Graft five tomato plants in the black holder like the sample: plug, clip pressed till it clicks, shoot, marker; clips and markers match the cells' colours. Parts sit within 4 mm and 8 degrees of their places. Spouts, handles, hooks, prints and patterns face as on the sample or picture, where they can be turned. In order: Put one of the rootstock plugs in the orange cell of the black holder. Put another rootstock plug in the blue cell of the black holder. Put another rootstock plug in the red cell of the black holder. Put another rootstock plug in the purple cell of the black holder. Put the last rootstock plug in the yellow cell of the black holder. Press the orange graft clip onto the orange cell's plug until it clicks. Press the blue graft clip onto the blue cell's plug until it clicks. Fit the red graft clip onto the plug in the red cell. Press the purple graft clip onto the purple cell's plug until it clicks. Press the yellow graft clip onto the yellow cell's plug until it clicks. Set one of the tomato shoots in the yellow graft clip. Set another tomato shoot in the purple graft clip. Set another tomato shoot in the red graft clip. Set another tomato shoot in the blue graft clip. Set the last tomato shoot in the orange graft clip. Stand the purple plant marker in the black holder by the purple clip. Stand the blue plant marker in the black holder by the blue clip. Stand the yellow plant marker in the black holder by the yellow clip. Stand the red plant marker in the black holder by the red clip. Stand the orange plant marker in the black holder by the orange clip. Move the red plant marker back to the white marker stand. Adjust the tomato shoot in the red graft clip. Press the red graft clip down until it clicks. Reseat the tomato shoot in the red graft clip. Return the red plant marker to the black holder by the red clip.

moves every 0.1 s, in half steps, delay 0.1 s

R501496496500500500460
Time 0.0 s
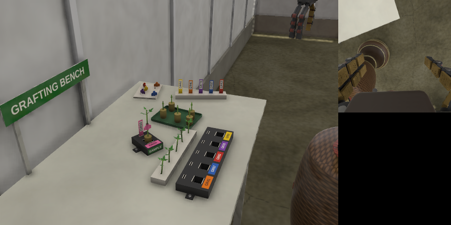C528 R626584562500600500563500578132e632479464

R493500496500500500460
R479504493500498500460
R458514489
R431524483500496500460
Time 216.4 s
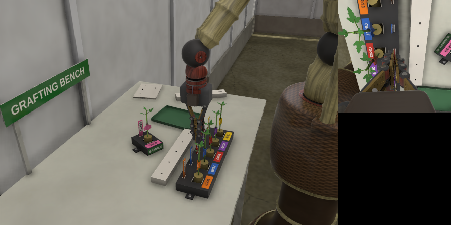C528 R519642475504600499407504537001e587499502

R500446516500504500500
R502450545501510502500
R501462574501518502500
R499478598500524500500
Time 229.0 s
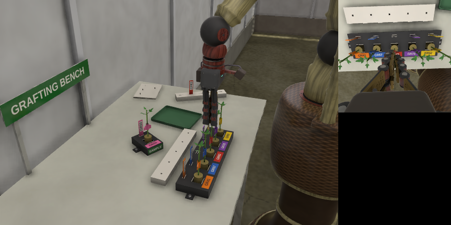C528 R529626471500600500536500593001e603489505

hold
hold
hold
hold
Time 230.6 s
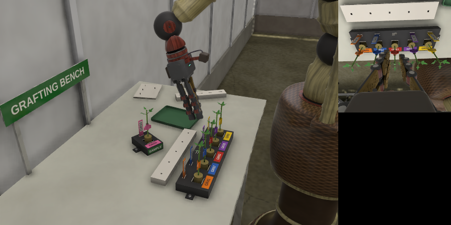C528 R517621476534593487536500593022e580499507

R496530501487500466500
R506536498487500468500
R512538499488500470500
R517534495489500474500
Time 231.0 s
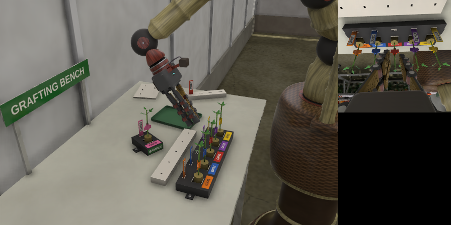C528 R515627476556580479536500593022e564513508

R523530492491500484500
R527526491496500493500
R527520491
R523514494
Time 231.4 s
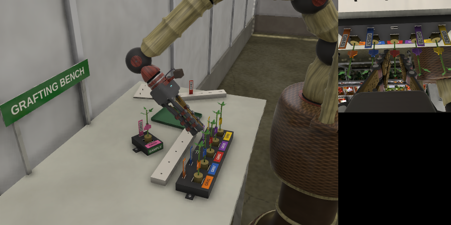C528 R519634475566571474536500593022e557521508

R514508496
hold
hold
hold
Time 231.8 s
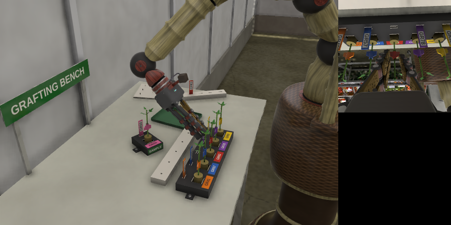C528 R521637474566571474536500593022e557521507

R504496501500500500519
hold
hold
hold
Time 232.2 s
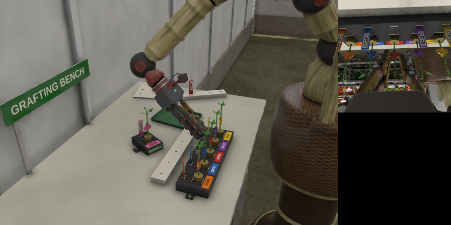C528 R521637474566571474536500593022e557521507

hold
hold
hold
hold
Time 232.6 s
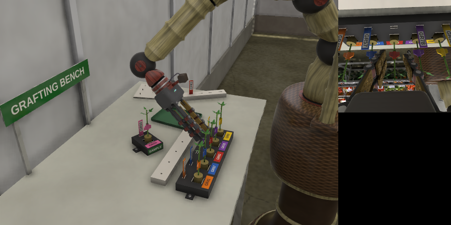C528 R521637474566571474536500593041e557521507

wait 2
R504498499
R508506498
R512514497
R515522494
R517524493
